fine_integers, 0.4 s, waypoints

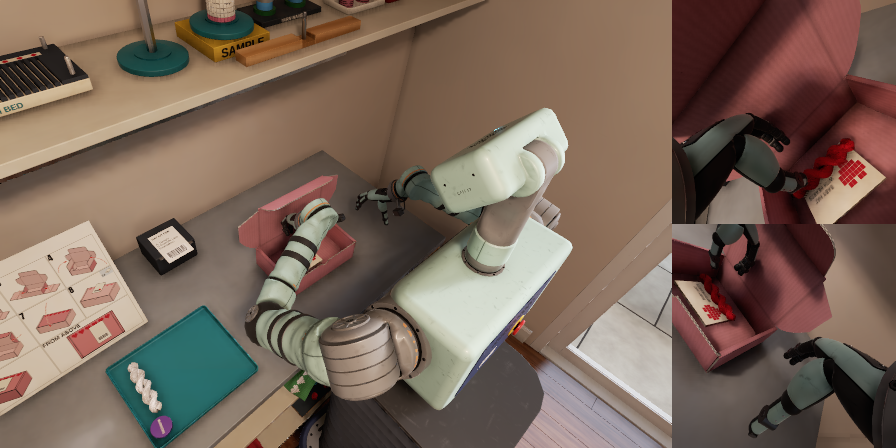R 408 -250 132, 0 0 -100, 98 21 0, 81, tips 13 -11 103, 18 89 104, 3 90 105. L 490 -25 112, 1 0 -100, -100 2 -1, 42, tips 13 -12 105, 18 -67 106, 3 -67 105. Base. Camera -92 491 1017, 44 -52 -73, -68 -73 10
40766,-24996,13191,-19777,-24391,-8,8060,1264,-1064,10320,1825,8878,10401,311,8977,10488,49000,-2504,11168,-21978,22429,-94,4246,1279,-1157,10451,1786,-6673,10555,301,-6653,10542,0,0,0

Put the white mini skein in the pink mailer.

40750,-24873,13206,-19784,-24398,19,8060,1230,-1026,10332,1789,8937,10420,319,8897,10519,47202,13422,13193,-17193,26252,19,4265,1289,-1117,10450,1782,-6717,10554,296,-6662,10537,5,10,2
